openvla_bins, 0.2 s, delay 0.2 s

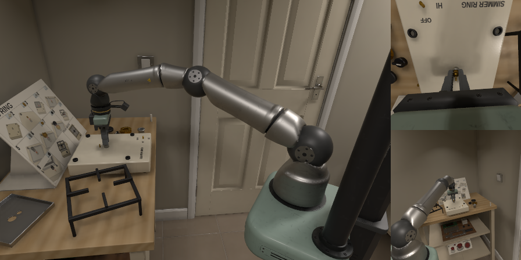R -353 42 988, -4 89 45, 20 45 -87, 13. Base. Camera 582, 4 -89 -45

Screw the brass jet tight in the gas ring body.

128 128 128 130 58 93 64 128 128 128
